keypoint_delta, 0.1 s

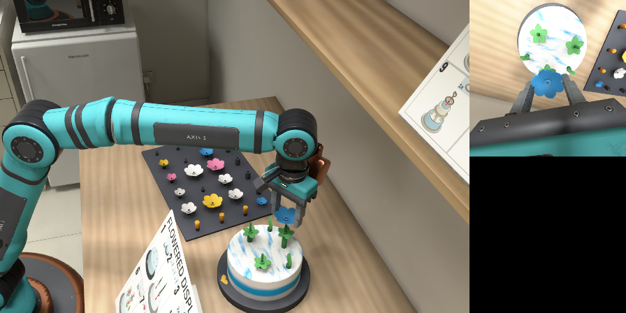R 129 784 802, 0 100 0, -74 -1 68, 52. Camera 982, 1 61 79, 100 -1 0

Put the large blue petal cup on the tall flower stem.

R501502499499499502505500496
